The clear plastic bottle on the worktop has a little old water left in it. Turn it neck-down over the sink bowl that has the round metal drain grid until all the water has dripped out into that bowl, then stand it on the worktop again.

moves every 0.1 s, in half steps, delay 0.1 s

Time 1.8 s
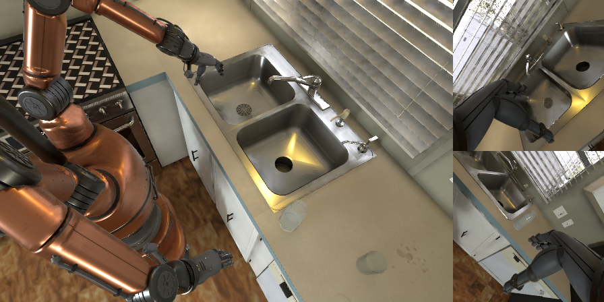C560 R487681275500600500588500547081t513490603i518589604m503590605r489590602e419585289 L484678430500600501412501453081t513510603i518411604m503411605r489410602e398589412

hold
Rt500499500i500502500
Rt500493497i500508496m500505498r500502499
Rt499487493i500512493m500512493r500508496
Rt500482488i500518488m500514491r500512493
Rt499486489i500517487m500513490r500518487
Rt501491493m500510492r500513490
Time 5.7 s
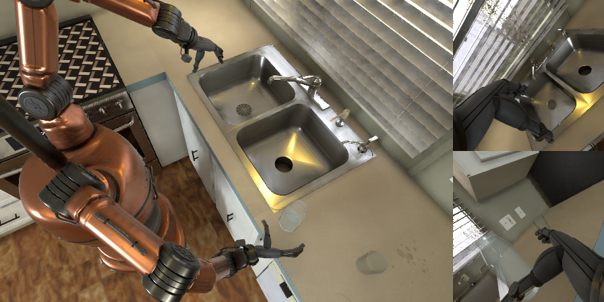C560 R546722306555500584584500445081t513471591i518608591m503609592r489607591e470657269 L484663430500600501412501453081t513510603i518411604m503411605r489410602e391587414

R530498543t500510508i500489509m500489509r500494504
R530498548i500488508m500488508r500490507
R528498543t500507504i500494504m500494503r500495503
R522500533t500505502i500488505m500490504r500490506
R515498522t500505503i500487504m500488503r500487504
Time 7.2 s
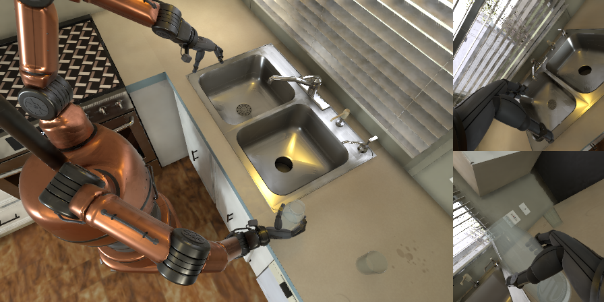C560 R556722319555500584584500445062t513498605i518573605m503573605r489574602e476660277 L484663430500600501412501452081t513510603i518411604m503411605r489410602e391587414

R500496500t500520500i500486499m500494499
R500486500
R498472502e495480491
R495454511
R492442517
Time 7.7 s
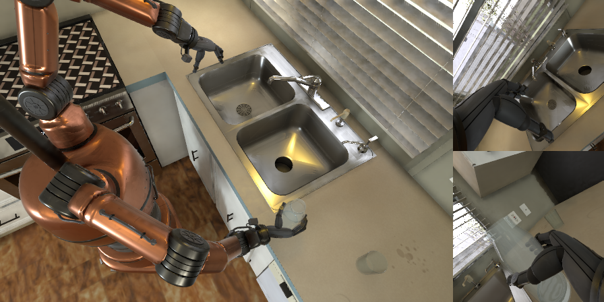C560 R555718320555500584584500445061t513499604i518572605m503573605r489574602e475658276 L484663430500600501412501452081t513510603i518411604m503411605r489410602e391587414

R493452521
R492470519
R496486513
hold
hold
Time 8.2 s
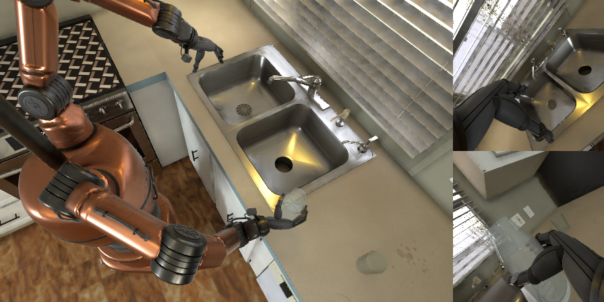C560 R554709324555500584584500445061t513499604i518572605m503573605r489574602e475649277 L484663430500600501412501453081t513510603i518411604m503411605r489410602e391587414

hold
R494498517
R489498538500498500500
R481496571500492500500
R474496596500488500500
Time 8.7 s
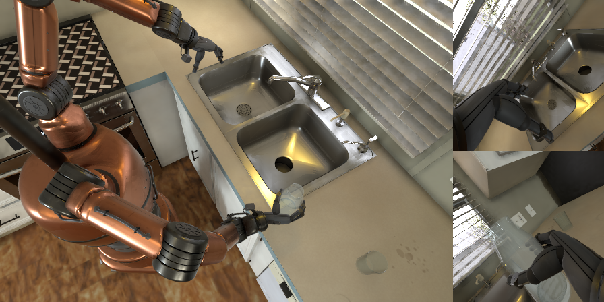C560 R552709330554500584584500446061t513499604i518572605m503573605r489574602e475649278 L484663430500600501412501453081t513510603i518411604m503411605r489410602e391587414

R469496615500484500500
R468496623500482500500e520512544
R466494623500480500500
R463496622500480500500
R464496624500480500500 L500498500
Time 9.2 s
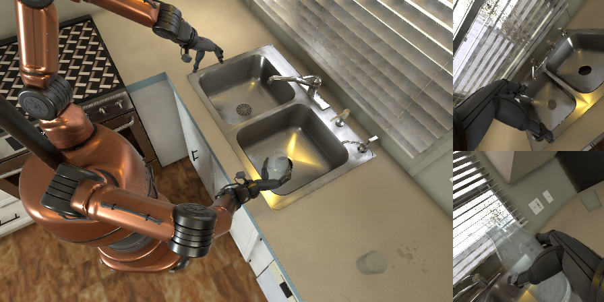C560 R543708362540500592592500460061t513499604i518572605m503573605r489574602e480651289 L484663430500600501412501453081t513510603i518411604m503411605r489410602e391587414

R463498622500480500500
R463496622500480500500e514516561
R463498622500482500500e510516563
R461498622500482502500e509518569 Le500502502
R459498622500480500500e505516572
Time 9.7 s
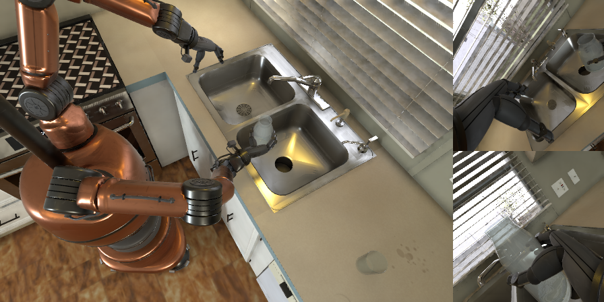C560 R533708395523500597597500477061t513499604i518572605m503573605r489574602e485654307 L484663430500600501412501452081t513510603i518411604m503411605r489410602e391588414

R459496622500480500500e502514576
R459502620500480500500e498520575
R459498618500480502500e496524575
R457498619503480506500
R455498621507482509500
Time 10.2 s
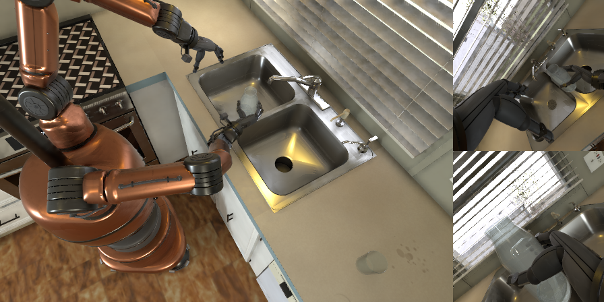C560 R522708428504499600600501496061t513499604i518572605m503573605r489574602e485660327 L485663430500600501412501453081t513510603i518411604m503411605r489410602e391587415

R453498621510482515500
R451500619515480524500
R452500615518480532500e469550571
R454500611524482541500
R457500600527486551500
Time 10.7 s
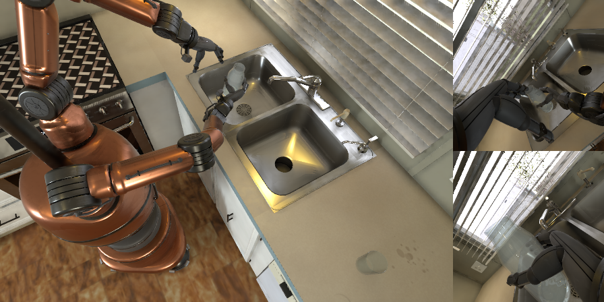C560 R509708461487485598596521516061t512499604i518572605m503573605r489574602e478670348 L484663430500600501412501452081t513510603i518411604m503411605r489410602e391587415

R462500584528488559500
R468500565528490561500
R478500545528492561500
R484500532526494563500
R490500519524498561500
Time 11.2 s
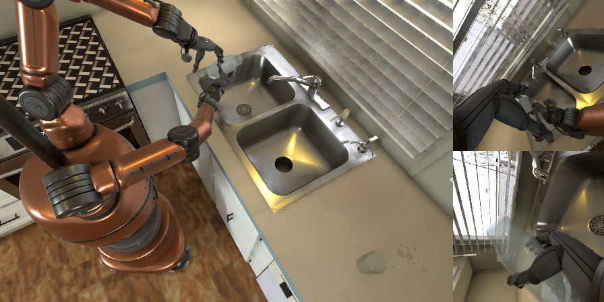C560 R500707480494454589571561536061t512500604i518572605m503573605r489574602e466682363 L484663430500600501412501452081t513510603i518411604m503411605r489410602e391588415

R493500511524500563500
R498500502524500563500
R500498500526500561500
R504498498526502561500e498504498
R505500495524502561500e502496498
